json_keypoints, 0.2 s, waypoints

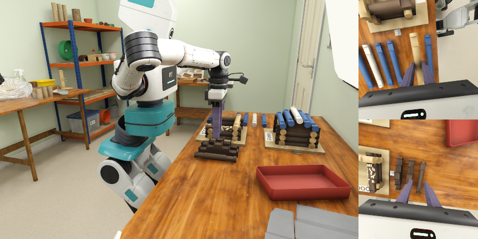R 392 -206 107, 0 1 -100, -3 -100 -1, 40. L 345 307 74, -1 -1 -100, -100 3 1, 23. Base. Camera 489 -1011 404, -28 92 -29, 96 28 -2
{"right": {"points": [391.8, -207.3, 226.7, 392.5, -176.1, 106.9, 390.9, -236.3, 106.4]}, "left": {"points": [345.8, 307.6, 193.7, 323.4, 307.3, 73.8, 366.2, 306.0, 73.5]}, "base": [0.0, 0.0, 0.000]}

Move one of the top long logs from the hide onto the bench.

{"right": {"points": [391.8, -207.3, 226.5, 392.5, -176.1, 106.8, 390.9, -236.4, 106.3]}, "left": {"points": [346.4, 312.5, 154.7, 327.4, 313.0, 34.7, 364.4, 311.8, 34.6]}}
